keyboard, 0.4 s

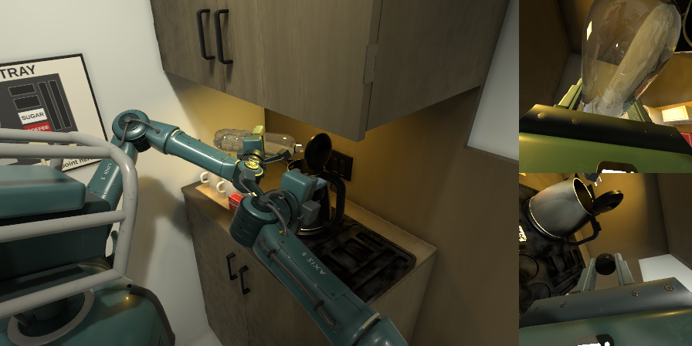R 97 353 541, 57 28 77, 29 -95 12, 32. L -15 376 855, 14 1 99, 5 100 -2, 67. Base. Camera 629, -2 49 87, 100 5 0

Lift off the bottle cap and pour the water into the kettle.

R> x12 L> r6 i1 j3 x6
